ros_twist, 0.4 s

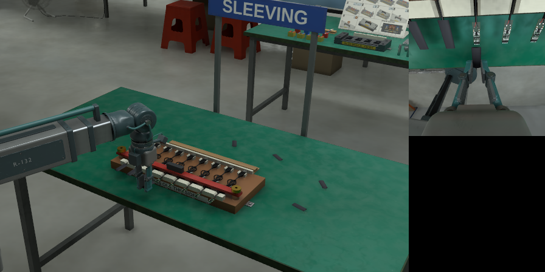R 577 93 52, 0 0 -100, 54 -84 0, 16. Base. Camera 186 -1218 903, 37 81 -45, 91 -41 1

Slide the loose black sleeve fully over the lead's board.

twist: {linear: {x: 0.001, y: 0.000, z: -0.005}, angular: {x: 0.00, y: 0.00, z: 0.00}}
gripper: {position: 0.013}
cmd_vel: {linear: {x: 0.000, y: 0.000}, angular: {z: 0.000}}
